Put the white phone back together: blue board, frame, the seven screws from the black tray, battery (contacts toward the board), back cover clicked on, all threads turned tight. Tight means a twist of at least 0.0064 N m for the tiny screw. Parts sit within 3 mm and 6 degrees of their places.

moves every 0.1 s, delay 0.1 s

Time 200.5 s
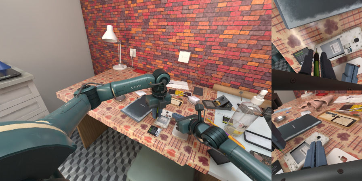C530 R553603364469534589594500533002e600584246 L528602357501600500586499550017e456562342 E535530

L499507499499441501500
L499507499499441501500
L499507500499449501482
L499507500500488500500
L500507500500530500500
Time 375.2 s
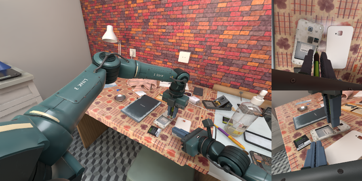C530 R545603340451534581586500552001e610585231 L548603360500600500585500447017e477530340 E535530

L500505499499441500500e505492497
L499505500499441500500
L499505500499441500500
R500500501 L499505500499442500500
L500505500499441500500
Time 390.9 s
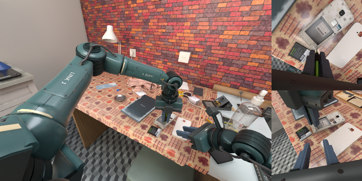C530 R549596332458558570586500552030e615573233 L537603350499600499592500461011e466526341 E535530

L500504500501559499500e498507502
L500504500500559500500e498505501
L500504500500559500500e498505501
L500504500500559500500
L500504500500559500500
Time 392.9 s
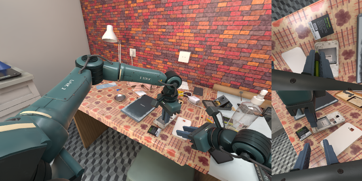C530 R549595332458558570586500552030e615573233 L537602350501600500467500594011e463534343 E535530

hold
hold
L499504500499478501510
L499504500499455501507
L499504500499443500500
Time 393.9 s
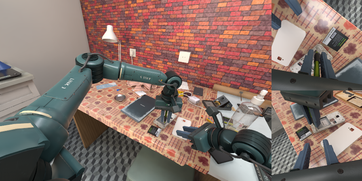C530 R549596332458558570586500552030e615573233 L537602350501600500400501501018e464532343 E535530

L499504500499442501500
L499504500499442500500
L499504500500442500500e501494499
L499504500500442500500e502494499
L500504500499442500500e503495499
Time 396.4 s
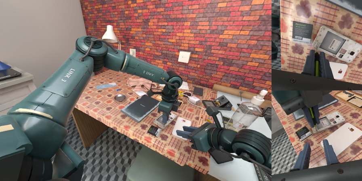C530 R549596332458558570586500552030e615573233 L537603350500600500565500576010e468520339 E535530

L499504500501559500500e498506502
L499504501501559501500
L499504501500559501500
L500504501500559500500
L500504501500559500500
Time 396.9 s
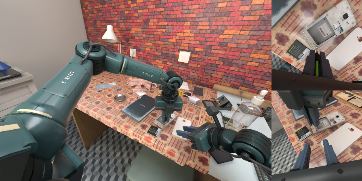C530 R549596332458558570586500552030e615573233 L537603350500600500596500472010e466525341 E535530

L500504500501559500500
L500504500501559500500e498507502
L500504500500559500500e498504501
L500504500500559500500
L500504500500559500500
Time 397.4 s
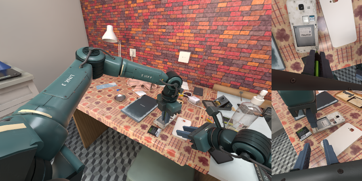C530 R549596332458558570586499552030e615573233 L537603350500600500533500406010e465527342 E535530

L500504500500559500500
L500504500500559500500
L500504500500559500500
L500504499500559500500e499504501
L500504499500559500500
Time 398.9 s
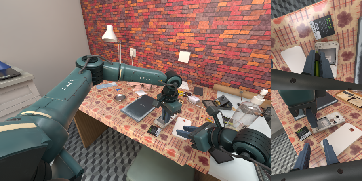C530 R549595332458558570586500552030e615573233 L537602350501600500465500594010e463534343 E535530

hold
hold
L499504500499477500510
L499504500499454500507e502497500
L499504500499443501500e500494499
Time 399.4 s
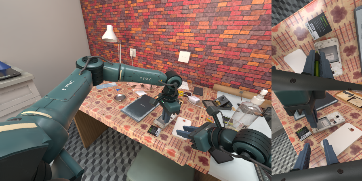C530 R549595332458558570586500552030e615573233 L537602350501600500466500594012e463535343 E535530

L499504500499441501500
L499504500499441500500
L499504500499441500500
L499504500499441500500
L499504500499441501500e502495499
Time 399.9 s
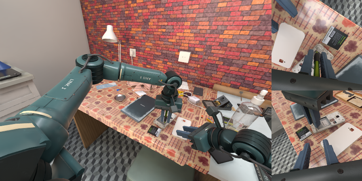C530 R549596332458558570586500552030e615573233 L537603350500600500400501509017e464533343 E535530

L499504500499441501500e502495499
L499504500500441500500e502495499
L499504500500440500500e500495499
L499504500499441500500
L500504500499441500500
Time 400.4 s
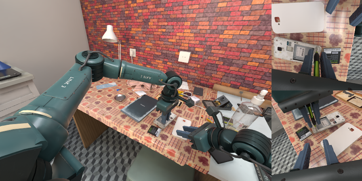C530 R549596332458558570586500552030e615573233 L537603350500600500434500424017e464530342 E535530

L500504500499441500500
L500504500499441500500
L499504500499441500500e503495499
L499504500499441501500e504492498
L499503500499441501500
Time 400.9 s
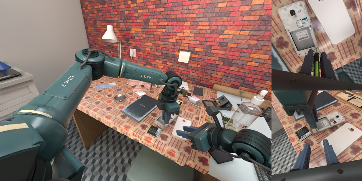C530 R549596332458558570586500552030e615573233 L537603350501600500543500410017e465527342 E535530

L500503500499441500500
L499504501500441500500
L499504500500442500500
L499503500499441500500e504491497
L499503500499441500500
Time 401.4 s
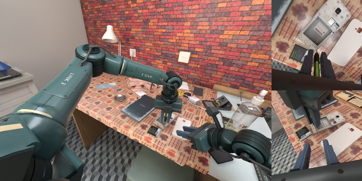C530 R549596332458558570586500552030e615573233 L537603350501600500600499491017e466524341 E535530

L500503500499441500500
L500504500499441500500
L499503500499441500500
L499503500499441500500
L500503500499449500482
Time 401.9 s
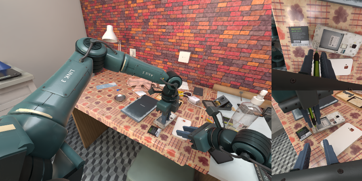C530 R549596332458558570586500552030e615573233 L537603350501600500566500576017e467520339 E535530

L500503500500488501500
L499503500500530501500
L499504500500553501500e497508503
L499504501500558500500e497508503
L499504500500559500500e497508503
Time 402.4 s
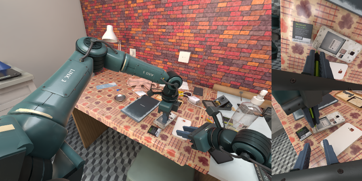C530 R549596332458558570586500552030e615573233 L537603350500600500573500569011e467521340 E535530

L499504501501559500500
L499504500501559501500
L499504501501559501500
L499504501500559500500
L499504501500558500500
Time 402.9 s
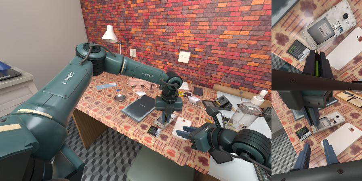C530 R549596332458558570586500552030e615573233 L537603350500600500598500481010e466525341 E535530

L500504500501558500500e499505501
L500504500501559500500
L500504500501559500500
L500504501500559500500
L500504500500559500500
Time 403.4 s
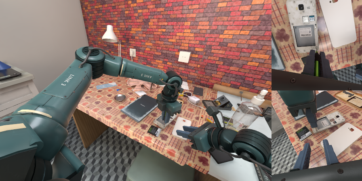C530 R549595332458558570586500552030e615573233 L537603350500600500524500403010e465528342 E535530

L500504500500559500500
L500504500500559500500e499504501
L500504500500559500500
L500504500500559500500
L499504500500559500500
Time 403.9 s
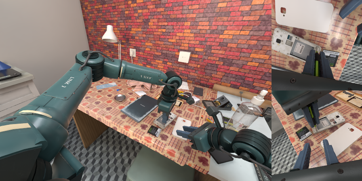C530 R549596332458558570586500552030e615573233 L537603350500600500435500424010e464530342 E535530

L499504499500559500500
L499504499501559501500e499502500
L500504499501559501500
L499504500500559501500
L499504500499558501500
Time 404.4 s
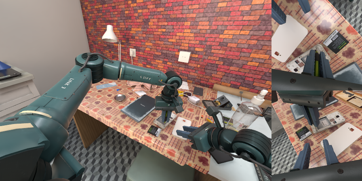C530 R549595332458558570586500552030e615573233 L537602350500600501404500528010e464533343 E535530

L499504500500559501500
L499504499500559501500e500502500
L499504499500555501500
L499504500500536501500
L499504500500515501500
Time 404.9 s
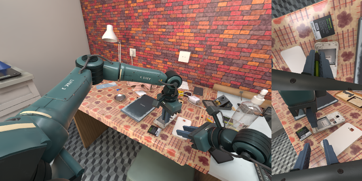C530 R549595332458558570586500552030e615573233 L537602350500600500465500593010e463534343 E535530

hold
hold
hold
L498504500499478500510
L498504500499457500507
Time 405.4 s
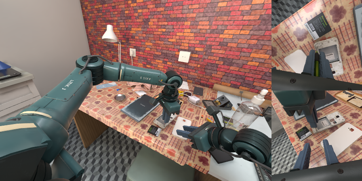C530 R549595332458558570586500552030e615573233 L537602350500600500475500597010e463534343 E535530

L499504500499446500500
L500504500499445501500
L499504500499445501500e502494499
L499504500499445500500
L499503500500445500500
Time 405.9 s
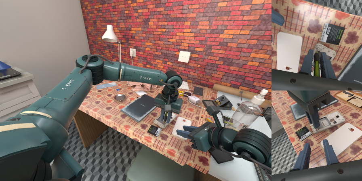C530 R549595332458558570586500552030e615573233 L537602350500600500411500545017e464533343 E535530

L499503500499445500500
L500504500499445500500
L499504501499445500500
L499503500499445501500e502494499
L499503500499444501500
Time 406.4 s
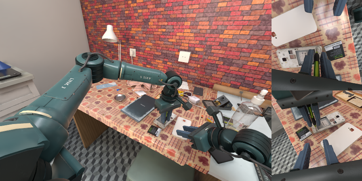C530 R549595332458558570586500552030e615573233 L537602350500600500418500443017e464531342 E535530

L500504500500445500500
L499504501500445500500
L499503500499445500500
L500503500499445500500e502496499
L500503500499445500500
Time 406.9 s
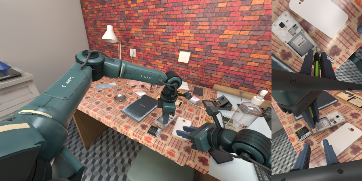C530 R549596332458558570586500552030e615573233 L537603350500600500502500400017e465529342 E535530

L499503500500445500500
L499503500500445500500e503493498
L500503500499445500500
L500503500499445500500
L499503501499445500500
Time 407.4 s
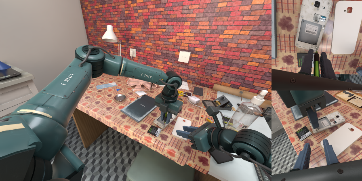C530 R549595332458558570586500552030e615573233 L537603350501600500584499445017e465525341 E535530

L499503500499444500500
L499503500499445500500e504493498
L500503500499445501500
L500503500499445501500
L500503500499445500500
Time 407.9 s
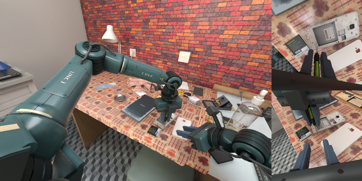C530 R549596332458558570586500552030e615573233 L537603350500600500595500530017e467523340 E535530

L499503500500445500500
L499503500500445500500e505490496
L500503500499452500482
L499503500499490500500
L499503501500531500500
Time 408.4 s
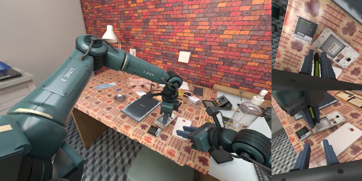C530 R549596332458558570586500552030e615573233 L537603350500600500529500596011e468519339 E535530

L499503500501553501500
L499503500501558501500
L499503501500559501500
L499503501500559500500
L499503501501559500500e498506502
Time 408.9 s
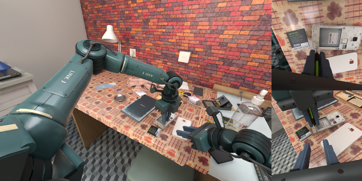C530 R549596332458558570586500552030e615573233 L537603350500600500590500543010e467523340 E535530

L499503500501559500500
L499503500501559501500
L499503501501558501500
L500503501500558500500
L500503501500559500500
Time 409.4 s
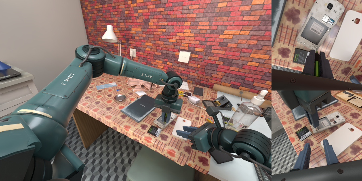C530 R549596332458558570586500552030e615573233 L537603350500600500576500435010e465527342 E535530

L499503500500559500500e499504501
L499503500501559500500
L500503500501559500500
L500504500500559501500
L500504500500559501500
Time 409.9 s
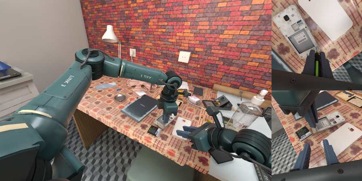C530 R549595332458558570586500552030e615573233 L537603350500600500482500402010e465530342 E535530

L499503500500559500500
L499503500500559500500e498504501
L499504500500559500500
L500504500500559501500
L499504500500559501500
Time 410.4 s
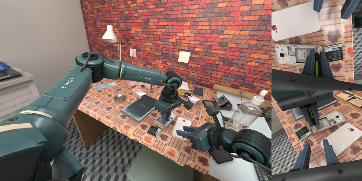C530 R549596332458558570586500552030e615573233 L537603350500600500410500457010e464532343 E535530

L499504499500559501500e499503500
L499504499500559500500
L499504500500559501500
L499504500500559501500
L499504500500559501500
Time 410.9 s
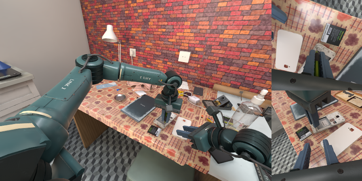C530 R549595332458558570586500552030e615573233 L537602350500600500424500565010e463534343 E535530

L499504500500555501500e500501500
L499504500500536501500
hold
hold
hold
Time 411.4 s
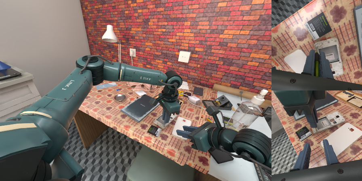C530 R549595332458558570586500552030e615573233 L537602350500600500476500597010e464534343 E535530

L498504500500479500510
L498504500499457500507
L499504500499446500500
L500504500499445501500
L499504500499445501500
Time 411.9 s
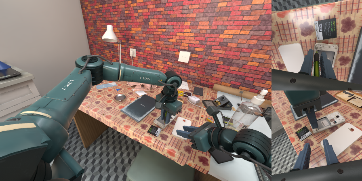C530 R549595332458558570586500552030e615573233 L537602350501600500434501575017e463534343 E535530

L499504500499445500500e502497500
L499504500500445500500e501494499
L500504500500445500500
L499504500499445500500
L499504501499445500500
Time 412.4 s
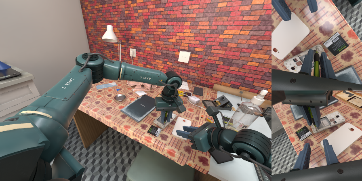C530 R549595332458558570586500552030e615573233 L537602350500600500402500478017e464532343 E535530

L499504501499445500500
L499504500499445500500e502494499
L499504500499444500500
L499504500499445500500
L500505500499445500500
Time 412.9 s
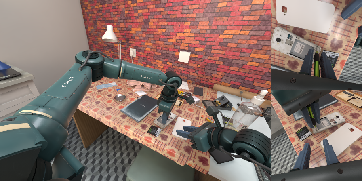C530 R549595332458558570586500552030e615573233 L537603350501600500464500407017e464530342 E535530

L500505500499445501500
L499505500499445501500
L499505500499445500500e502495499
L499505500500445500500e502495499
L499505500499445501500e503493498
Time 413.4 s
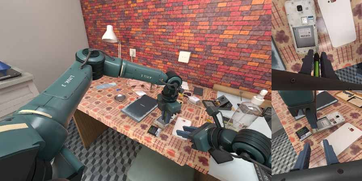C530 R549596332458558570586500552030e615573233 L537603350501600500549499413017e465528342 E535530

L499505500499444500500e503494498
L499505500499444500500
L499505500499445500500
L499505500499445501500
L499505500499445501500
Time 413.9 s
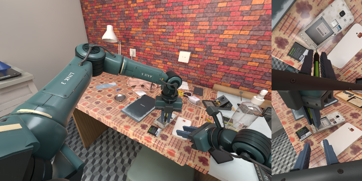C530 R549595332458558570586500552030e615573233 L537603350501600500600499492017e466524341 E535530

L499505500499445500500
L499505500499445500500
L499505500499445500500e506492497
L499505500499445501500
L499506500499452501482
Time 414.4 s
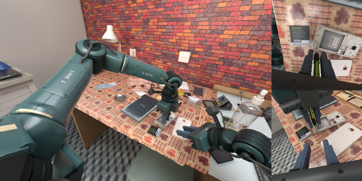C530 R549595332458558570586499552030e615573233 L537603350501600500563500578017e467521340 E535530

L499506500500489501500
L499505500500531500500
L499506500500554500500
L499506500500559501500
L499506500501559501500
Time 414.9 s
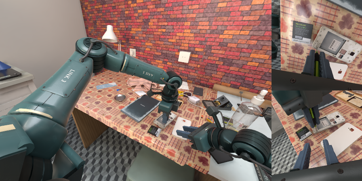C530 R549595332458558570586500552030e615573233 L537603350501600500564500576011e467521340 E535530

L499506501501559500500
L499506501500559500500e498506502
L499506501500559501500e499507502
L499506501501559501500e499508502
L499506501501559500500e497508502
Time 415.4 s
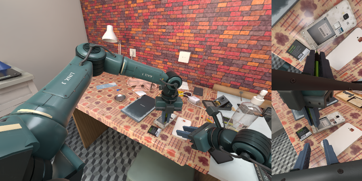C530 R549596332458558570586499552030e615573233 L537603350500600500596500472010e466526341 E535530

L499506500500559500500
L499506500500559500500
L499506500500559500500
L499506500500559500500
L500506500501559501500
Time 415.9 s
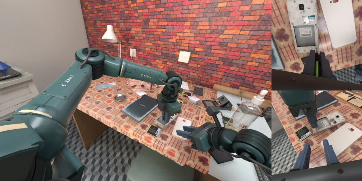C530 R549595332458558570586500552030e615573233 L537603350501600500524500403010e464529342 E535530

L500506500501560501500e500505501
L499506500500560501500e500504501
L499506500500559500500e498505501
L499506500500559500500
L499506500500559501500
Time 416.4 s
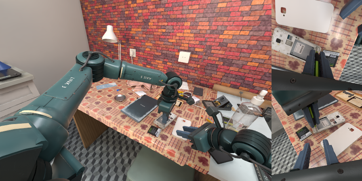C530 R549596332458558570586499552030e615573233 L537603350500600500436500423010e464531342 E535530

L499506500500560501500
L499506500500559501500
L499506500500560501500e501505501
L499506500500559501500e500502500
L499506500500559501500
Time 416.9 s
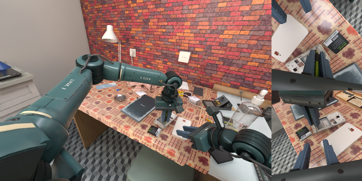C530 R549596332458558570586500552030e615573233 L537603350500600500404500528010e464533343 E535530

L499506499500559501500
L499506500500559501500
L498506500500556501500
L498506500500537501500
hold
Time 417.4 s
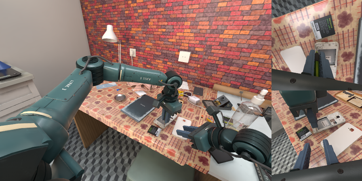C530 R549595332458558570586499552030e615573233 L537602350500600500464500593010e463535343 E535530

hold
hold
R507491487503502502492 L499502500
R513480473507503504500e515497465 L498497500
R518472463509504506500 L499489499
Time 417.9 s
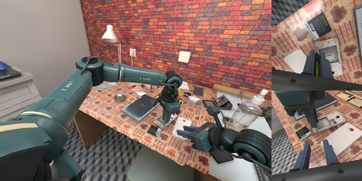C530 R550594330458556571586500551030e616573230 L537602350501600500476500597010e463535343 E535530

R518471461510505506500 L501481498499500499500
R517473461510505506500 L505479492493494497500
R516475465509504505500 L509480485485488495500
R512480473507503504500 L513483478479482493500
R508486481504502503500 L515486474475480493500
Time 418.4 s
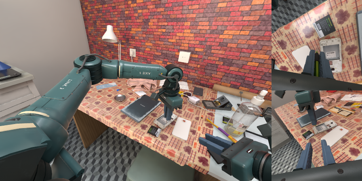C530 R559580311460539583590500544022e623572204 L539595347504599490468511594010e462534343 E535530

R504493490 L517487473472479494500e497510501
R502497497501500500500 L517486473471479496500
L517485473470480498500
L516485473469482499500
L516485473468483501500
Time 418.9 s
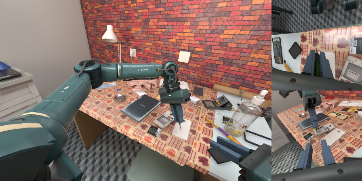C530 R561576305461534585591500542022e624570197 L547587332523583449441553560010e461539344 E535530

L516484474468485503500
L515485476470488504500
L512487480474490503500
L507492488485494502500e501506500
L502497496494498501500
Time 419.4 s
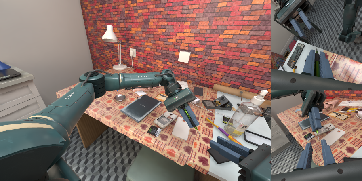C530 R561576306461534585591500542022e624570197 L555578319537546420427568506010e462549343 E535530

hold
hold
R497502512e499501515 L500500500
R493504524499500500500e498505528
R492505526e496508529
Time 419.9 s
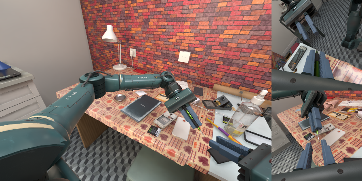C530 R561577309461534585591500542022e624571203 L555578319538545419427568504010e462549344 E535530

R493505519e495508522
R495504513500500499500e496507515
R496503509
R498502504
hold
